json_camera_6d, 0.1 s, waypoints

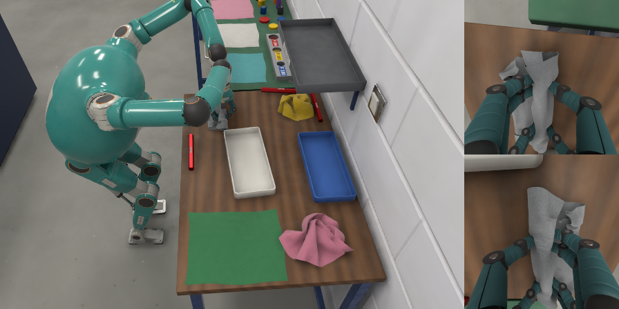R -41 -160 1538, -1 68 73, -99 10 -10, 18, tips 0 -19 145, 12 19 147, -12 15 146. L -59 -242 1613, -1 68 74, 99 -7 8, 18, tips 0 19 145, 12 -15 146, -12 -16 146. Base. Camera 1045, -1 -68 -74
{"right": {"position": [-0.041, -0.160, 1.538], "rotation": [0.137, 0.727, -0.673, -0.991, 0.095, -0.099], "gripper": 0.018, "thumb": [0.000, -0.019, 0.145], "index": [0.012, 0.019, 0.147], "middle": [-0.012, 0.015, 0.146]}, "left": {"position": [-0.059, -0.242, 1.613], "rotation": [-0.105, -0.734, 0.671, 0.994, -0.071, 0.078], "gripper": 0.018, "thumb": [0.000, 0.019, 0.145], "index": [0.012, -0.015, 0.146], "middle": [-0.012, -0.016, 0.146]}, "base": [0.000, 0.000, 0.000]}

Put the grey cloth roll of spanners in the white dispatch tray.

{"right": {"position": [-0.041, -0.161, 1.534], "rotation": [0.137, 0.725, -0.675, -0.991, 0.092, -0.102], "gripper": 0.000, "thumb": [0.000, -0.004, 0.139], "index": [0.012, 0.006, 0.143], "middle": [-0.012, 0.005, 0.142]}, "left": {"position": [-0.060, -0.246, 1.611], "rotation": [-0.108, -0.737, 0.668, 0.994, -0.076, 0.077], "gripper": 0.001, "thumb": [0.000, 0.006, 0.140], "index": [0.012, -0.005, 0.142], "middle": [-0.012, -0.004, 0.142]}, "base": [0.000, 0.001, 0.000]}
